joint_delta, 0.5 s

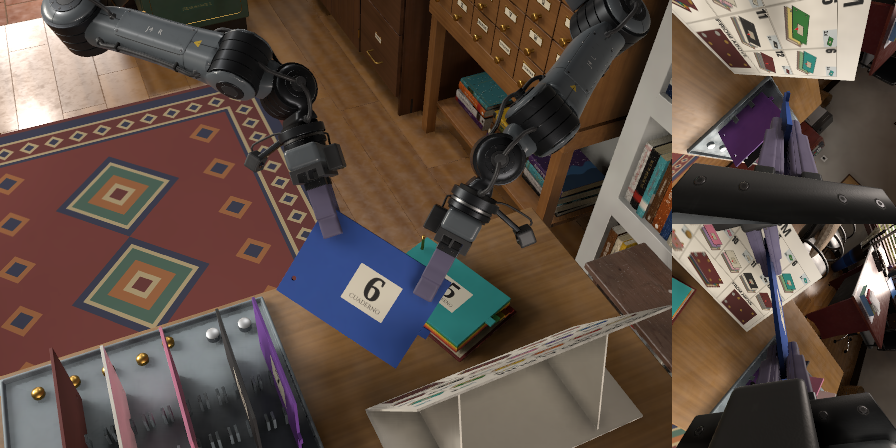R joints 62 38 -78 108 -38 -49 40, 585 -57 332, 71 28 -65, 70 -21 68, 12. L joints 54 30 -59 79 -45 -22 -5, 667 74 285, 52 -48 -71, 71 -21 67, 9. Torso joints 641. Base. Camera 1271 -58 1081, -68 1 -73, 3 100 -2

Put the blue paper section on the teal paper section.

R500509507518487495512518 L501500499499501500498491 B500500500
